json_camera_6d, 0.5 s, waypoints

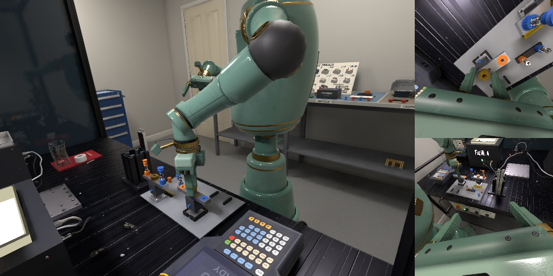R -57 -209 1073, -29 78 -55, -95 -15 28, 110. L -44 146 645, 8 94 33, 13 -34 93, 36. Base. Camera 450, -8 -94 -33
{"right": {"position": [-0.057, -0.209, 1.073], "rotation": [-0.136, -0.603, -0.786, -0.948, -0.152, 0.281], "gripper": 0.110}, "left": {"position": [-0.044, 0.146, 0.645], "rotation": [-0.988, 0.037, 0.149, 0.128, -0.335, 0.933], "gripper": 0.036}, "base": [0.000, 0.000, 0.000]}

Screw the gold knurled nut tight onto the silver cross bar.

{"right": {"position": [-0.057, -0.209, 1.073], "rotation": [-0.136, -0.604, -0.786, -0.948, -0.152, 0.281], "gripper": 0.110}, "left": {"position": [-0.044, 0.146, 0.645], "rotation": [-0.515, 0.322, -0.794, -0.853, -0.099, 0.513], "gripper": 0.036}, "base": [0.000, 0.000, 0.000]}
